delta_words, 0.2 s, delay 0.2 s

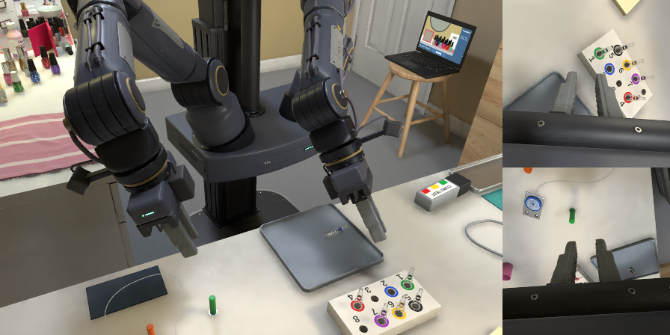R -86 425 430, 34 94 3, -8 0 100, 22. L 209 471 502, 44 78 -45, -30 -35 -89, 22. Camera 558, 0 57 82, 100 -1 0

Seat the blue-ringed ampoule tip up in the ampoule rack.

R right 0 L left 9 up 5 away 49 tipaway 3 ccw 18 tipleft 34
